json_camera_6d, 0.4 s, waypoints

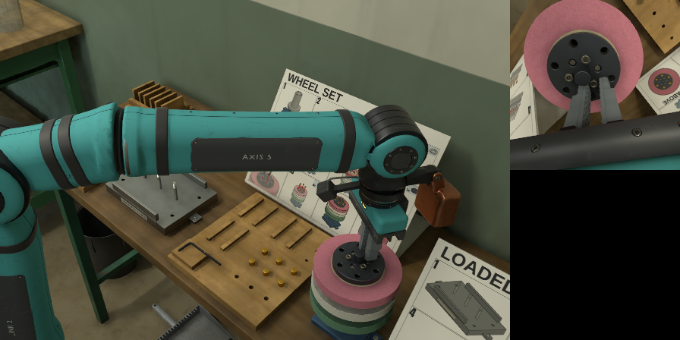R 193 134 851, 0 78 63, -24 -61 76, 13. Base. Camera 1644, 0 -78 -62
{"arm": {"position": [0.193, 0.134, 0.851], "rotation": [-0.971, 0.153, -0.185, -0.239, -0.609, 0.756], "gripper": 0.013}, "base": [0.000, 0.000, 0.000]}

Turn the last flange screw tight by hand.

{"arm": {"position": [0.189, 0.131, 0.855], "rotation": [-0.346, 0.589, -0.730, -0.938, -0.214, 0.272], "gripper": 0.014}, "base": [0.000, 0.000, 0.000]}
